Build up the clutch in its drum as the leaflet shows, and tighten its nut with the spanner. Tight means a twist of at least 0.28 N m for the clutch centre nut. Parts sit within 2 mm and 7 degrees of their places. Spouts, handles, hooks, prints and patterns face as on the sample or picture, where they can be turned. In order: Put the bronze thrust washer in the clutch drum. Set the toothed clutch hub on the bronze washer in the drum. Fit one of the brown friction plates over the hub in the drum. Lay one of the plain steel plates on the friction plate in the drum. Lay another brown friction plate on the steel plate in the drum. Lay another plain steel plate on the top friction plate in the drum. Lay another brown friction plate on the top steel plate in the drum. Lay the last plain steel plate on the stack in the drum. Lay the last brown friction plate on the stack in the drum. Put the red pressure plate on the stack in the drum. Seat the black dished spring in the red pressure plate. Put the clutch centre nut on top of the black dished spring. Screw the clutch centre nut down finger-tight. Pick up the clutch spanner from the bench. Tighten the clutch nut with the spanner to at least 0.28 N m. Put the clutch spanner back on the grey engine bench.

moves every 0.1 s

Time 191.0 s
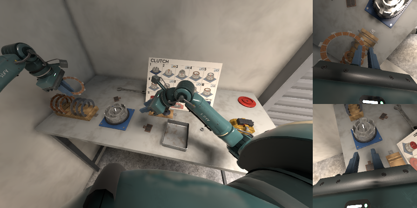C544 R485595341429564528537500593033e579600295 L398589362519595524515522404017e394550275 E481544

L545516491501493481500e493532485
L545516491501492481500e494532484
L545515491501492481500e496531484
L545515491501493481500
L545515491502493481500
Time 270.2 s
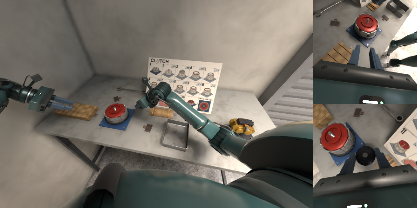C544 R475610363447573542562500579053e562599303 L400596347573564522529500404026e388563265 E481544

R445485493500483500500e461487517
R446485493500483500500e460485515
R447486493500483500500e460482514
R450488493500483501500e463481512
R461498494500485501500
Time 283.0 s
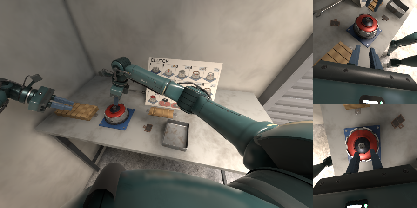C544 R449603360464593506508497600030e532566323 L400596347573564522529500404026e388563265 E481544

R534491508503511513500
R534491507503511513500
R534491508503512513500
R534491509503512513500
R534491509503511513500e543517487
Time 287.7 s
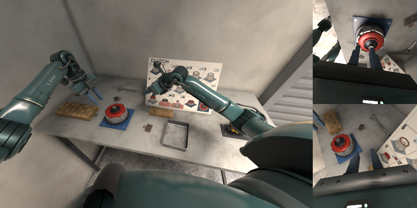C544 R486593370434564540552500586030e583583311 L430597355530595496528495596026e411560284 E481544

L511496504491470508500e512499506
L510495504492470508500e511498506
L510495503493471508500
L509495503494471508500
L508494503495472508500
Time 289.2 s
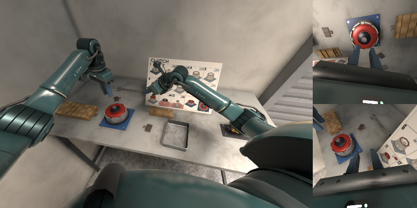C544 R486593370434564540552500586030e583583311 L442589360502600499416502554026e424556290 E481544

L503497501500490502500
L502498501501493502500
L502499500501495501500
L501500500500497501500
L500499500500498500500
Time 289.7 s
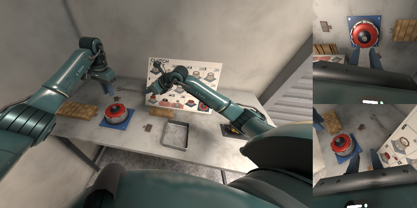C544 R486593370434564540552500586030e583583311 L443588360500600500411500545026e425556290 E481544

hold
L500500500500500500500
hold
L500500500500500500504
L500503500
L500508500
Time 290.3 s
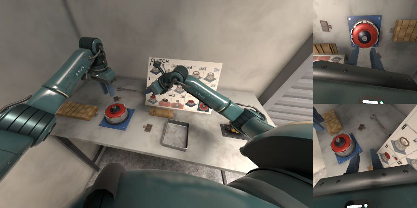C544 R486593370434564540552500586030e583583311 L443589360500600500410500544030e425556290 E481544

L500517500
L500527500
L500533500
L500535500e504518496
L500529500
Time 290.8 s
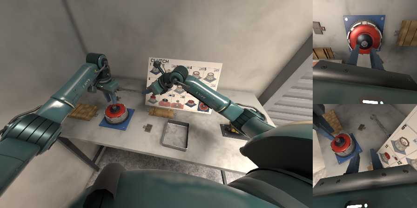C544 R486593370434564540552500586030e583583311 L443604360500600500410500544030e425563288 E481544

L500520500
L500510501
L500504500
hold
hold
L500500500
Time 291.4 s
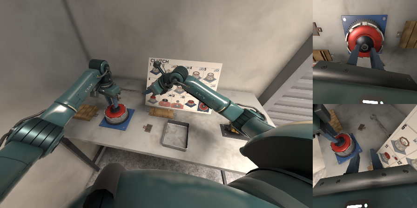C544 R486593370434564540552500586030e583583311 L443608360500600500410500544030e426566288 E481544

L500503500
L500507500
L500510500
L500511500499501500500
L501510500
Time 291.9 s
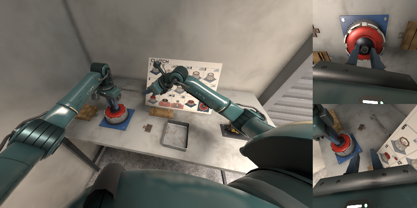C544 R486593370434564540552500586030e583583311 L443612360500600499411500545030e427567287 E481544

L501508500500500500500
L500505500
hold
hold
L500500500500500500497
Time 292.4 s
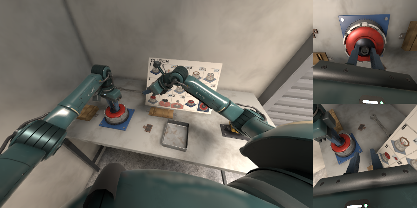C544 R486593370434564540552500586030e583583311 L443614360500600500410500545030e427567287 E481544

hold
L500500500500500500497
hold
L500500500500500500497
hold
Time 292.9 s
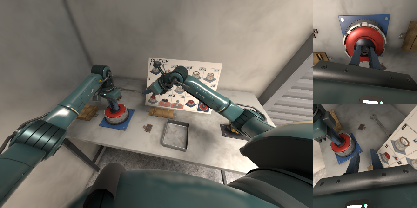C544 R486593370434564540552500586030e583583311 L443614360500600500410500545022e427567287 E481544

L500500500500500500497
hold
L500500500500500500497
hold
L500500500500504500500
L500500500500522500500
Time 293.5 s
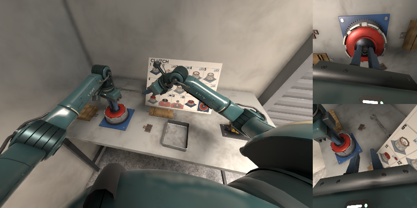C544 R486593370434564540552500586030e583583311 L443614360500600500413500549019e427567287 E481544

L500500500500542500500
L500500500500552500500
L500500500500554500500
L499500500500555500500
L499500500500555500500
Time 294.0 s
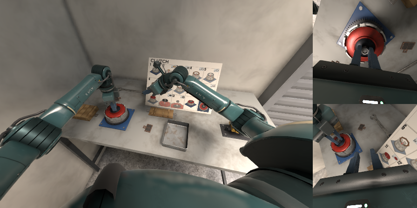C544 R486593370434564540552500586030e583583311 L443614360500600500488500599019e424565287 E481544

L499500500499555500500
L499500500499555500500
L499500500500555500500e498498501
L499500500500554500500
L499500500500555500500
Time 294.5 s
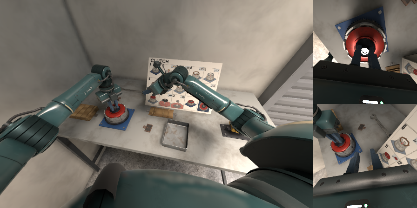C544 R486593370434564540552500586030e583583311 L443614360500600499575500566019e423563288 E481544

L499500501500555500500
L500499501500555500500
L500499501500555500500
L500499501500555500500
L500499501500555500500
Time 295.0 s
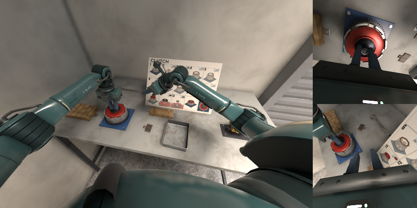C544 R486593370434564540552500586030e583583311 L443614360500600500596500474019e422561288 E481544

L500499501500555500500
L500499501500555500500e500499500
L500499501500555500500
L500499500500555500500
L500499500500555500500
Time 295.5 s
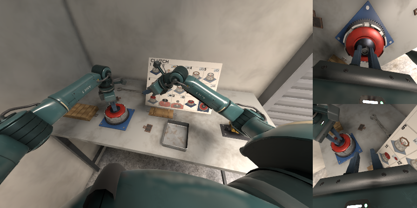C544 R486593370434564540552500586030e583583311 L443614360500600500531500405019e421560288 E481544

L500499500499555500500
L500499500499555500500
L500499500499555500500
L500499500500554499500
L500499500500555499500
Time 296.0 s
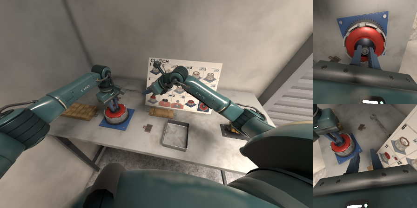C544 R486593370434564540552500586030e583583311 L443614360500600500439500421019e420557288 E481544

L500499500499555500500
L500499500499555501500
L500499500500555500500
L500499500500551500500e499501499
L500499500500533500500
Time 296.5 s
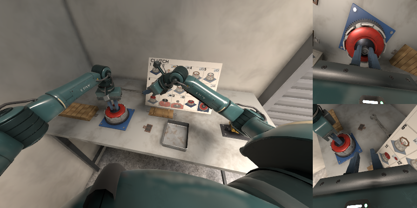C544 R486593370434564540552500586030e583583311 L443614360500600500400500502019e420556289 E481544

L500499500500514500500
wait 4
L500498500
hold
hold
L499498500500500500510
hold
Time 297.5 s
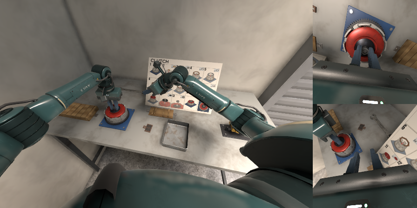C544 R486593370434564540552500586030e583583311 L443614360500600500400500508020e420556288 E481544

hold
hold
L501501500500488500500
L501500499500466500500
L501500499500450500500
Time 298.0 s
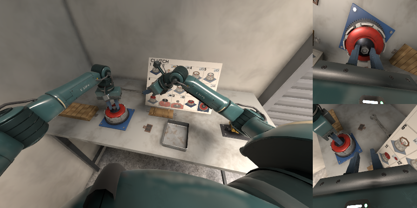C544 R486593370434564540552500586030e583583311 L443614360500600500401500487029e420556289 E481544

L500500500500444500500
L500500500500444500500
L500500500500444500500
L500500500500444500500
L500501500500443500500
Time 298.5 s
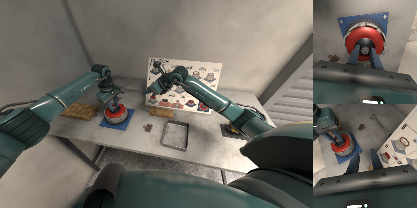C544 R486593370434564540552500586030e583583311 L443613360500600500458500409029e420557289 E481544

L500501500500443500500
L500500500500443500500e502506499
L500500500500444501500
L500500500500444501500
L500500500501444501500
